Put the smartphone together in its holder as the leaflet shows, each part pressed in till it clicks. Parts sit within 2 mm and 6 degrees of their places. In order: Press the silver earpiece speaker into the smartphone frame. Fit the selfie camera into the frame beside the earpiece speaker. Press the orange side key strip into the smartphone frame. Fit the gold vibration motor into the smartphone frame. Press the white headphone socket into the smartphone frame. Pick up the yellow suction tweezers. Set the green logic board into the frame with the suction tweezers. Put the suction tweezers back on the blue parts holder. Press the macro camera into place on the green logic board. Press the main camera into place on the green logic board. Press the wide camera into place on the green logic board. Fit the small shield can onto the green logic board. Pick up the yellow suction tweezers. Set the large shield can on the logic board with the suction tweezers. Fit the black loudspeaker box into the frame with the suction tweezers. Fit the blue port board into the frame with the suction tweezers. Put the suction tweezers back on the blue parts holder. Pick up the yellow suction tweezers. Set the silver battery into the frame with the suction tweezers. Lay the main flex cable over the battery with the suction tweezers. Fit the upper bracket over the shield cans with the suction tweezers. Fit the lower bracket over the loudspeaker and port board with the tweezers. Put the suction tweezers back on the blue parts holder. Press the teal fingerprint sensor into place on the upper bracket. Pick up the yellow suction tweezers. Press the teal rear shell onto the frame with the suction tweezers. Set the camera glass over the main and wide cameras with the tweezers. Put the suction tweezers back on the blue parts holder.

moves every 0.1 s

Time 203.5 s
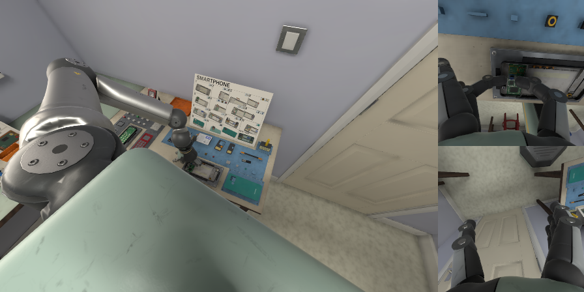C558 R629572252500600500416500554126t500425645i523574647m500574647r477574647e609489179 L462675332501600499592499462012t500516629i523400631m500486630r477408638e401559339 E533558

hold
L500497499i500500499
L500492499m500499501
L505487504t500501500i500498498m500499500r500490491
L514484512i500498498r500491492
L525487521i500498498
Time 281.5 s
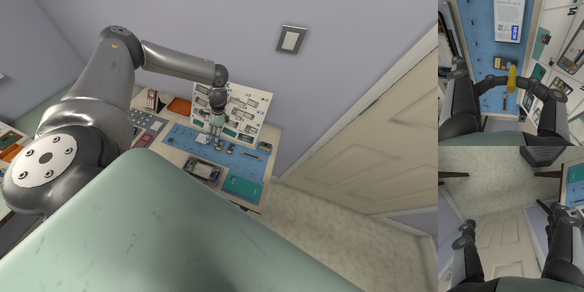C558 R629572252500600500416500554126t500425645i523574647m500574647r477574647e609489179 L496654368499600496539504592007t500515629i523416643m500490631r477421645e432548353 E533558

L446504507e461497488
L460504506e472501490
L473504503
L486502501
hold
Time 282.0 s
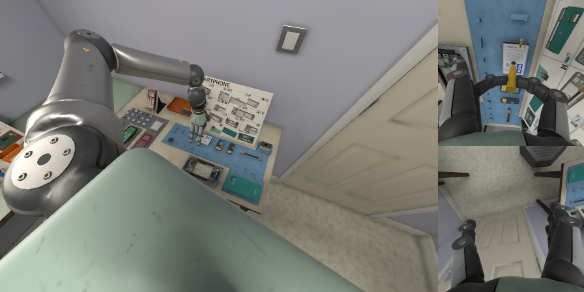C558 R629571252500600500416500554126t500425645i523574647m500574647r477574647e609489179 L474656371500600496539504592007t500515629i523416643m500490631r477421645e417548348 E533558

hold
hold
hold
hold
hold
L501500500
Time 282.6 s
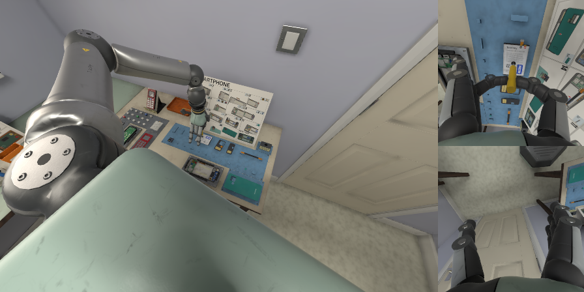C558 R629572252500600500416500554126t500425645i523574647m500574647r477574647e609489179 L474656371499600496539504592007t500515629i523416643m500490631r477421645e417548348 E533558

hold
L501499499
hold
hold
L499505499498500499500
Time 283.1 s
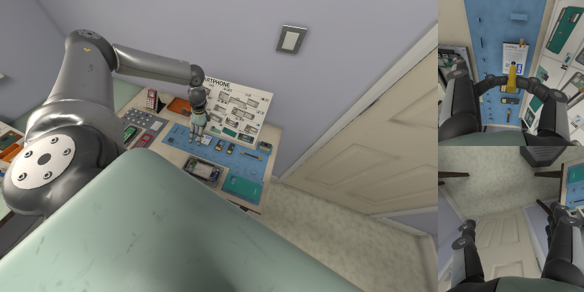C558 R629572252500600500416500554126t500425645i523574647m500574647r477574647e609489179 L475657371500600495539505592007t500515629i523416643m500490631r477421645e417548349 E533558

L499511499497500499500
L499512499498500499500
L500508500
L499507499
L499505499
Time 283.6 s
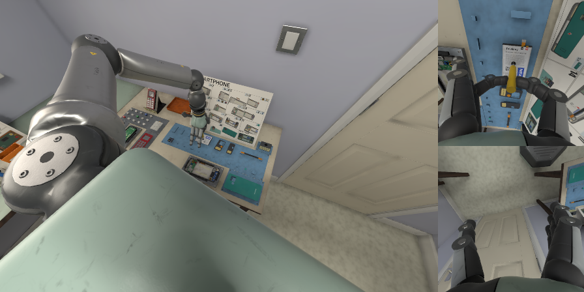C558 R629572252500600500416500554126t500425645i523574647m500574647r477574647e609489179 L475662371501600493539507592008t500515629i523416643m500490631r477421645e419551349 E533558

L499503499
hold
hold
hold
L499495499
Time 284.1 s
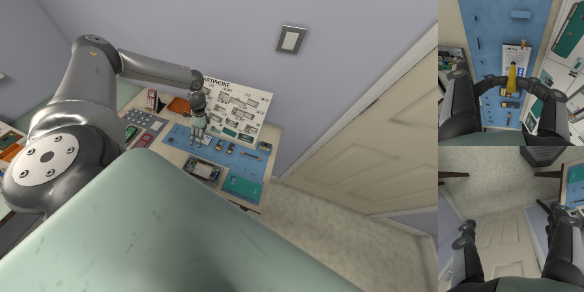C558 R629572252500600500416500554126t500425645i523574647m500574647r477574647e609489180 L474662371501600493539506592008t500515629i523416643m500490631r477421645e419551349 E533558

L499488498
L500481492
L500478481
L501483467
L501489456e489495495
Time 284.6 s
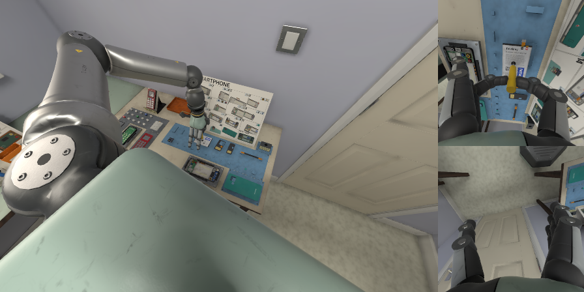C558 R629571252500600500416500554126t500425645i523574647m500574647r477574647e609489179 L475654361501600493539506592007t500515629i523416643m500490631r477421645e413548347 E533558

L501495450499500500500
L501498448
L501500447
L501500448
L501505452
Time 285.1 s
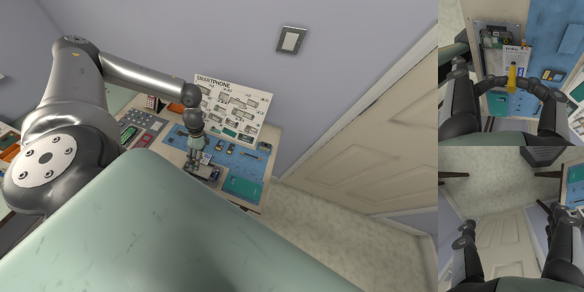C558 R629572252500600500416500554126t500425645i523574647m500574647r477574647e609490179 L476654336501600493539507592007t500515629i523416643m500490631r477421645e410550345 E533558

L501510457e511506506
L501511469
L500510481
L499506490
hold
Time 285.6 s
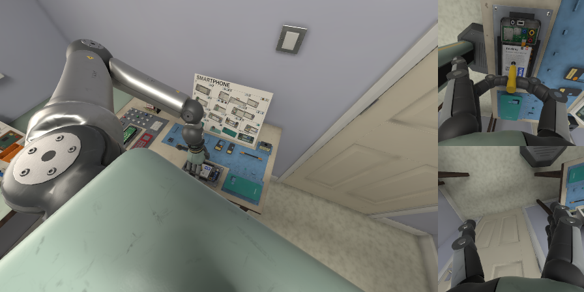C558 R629571252500600500416500554126t500425645i523574647m500574647r477574647e609489179 L476658321500600492539507592007t500515629i523416643m500490631r477421645e415553348 E533558

hold
L500499500
hold
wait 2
L500500500
hold
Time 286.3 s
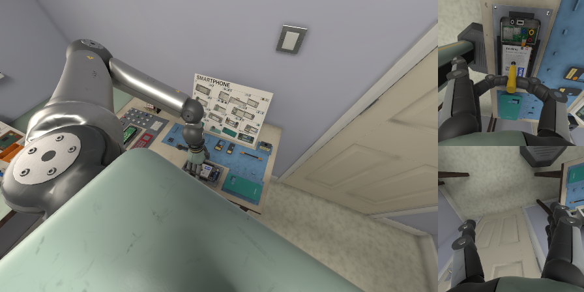C558 R629572252500600500416500554126t500425645i523574647m500574647r477574647e609489179 L476658322501600492539507592007t500515629i523416643m500490631r477421645e415553348 E533558

hold
hold
L499500499
L498501499500499499500
L498503499
L499504499
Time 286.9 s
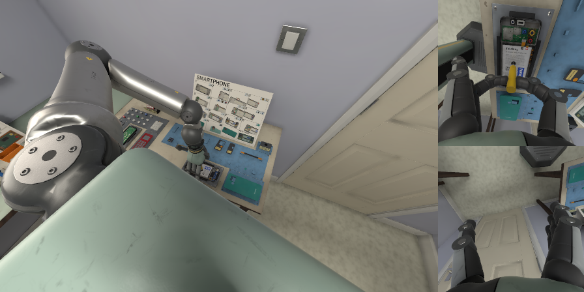C558 R629571252500600500416500554126t500425645i523574647m500574647r477574647e609489179 L476659322501600492538507592007t500515629i523416643m500490631r477421645e414553347 E533558

L499504499
L499504499
hold
hold
hold
L501502503494500503500
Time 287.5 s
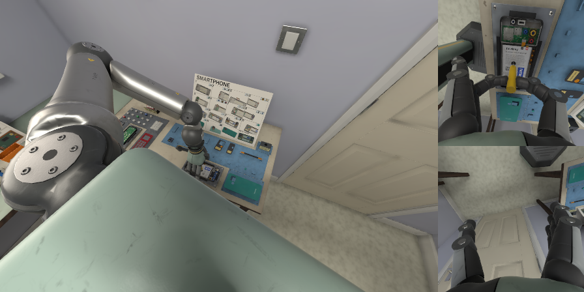C558 R629572252500600500416500554126t500425645i523574647m500574647r477574647e609489180 L476660322501600492538507592008t500515629i523416643m500490630r477421645e414554347 E533558

L502502507488501505500
L503503510485501507500
L504504510484500507500
L503504509485500506500
L502503506488500505500
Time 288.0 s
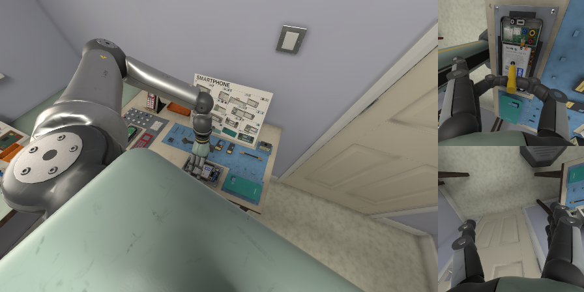C558 R629572252500600500416500554126t500425645i523574647m500574647r477574647e609489180 L477661325492595469537531587008t500515628i523416643m500489630r477421645e423554351 E533558

L500503502494500503500
L499502500498500501500
L499499499
L499496499
L499494499
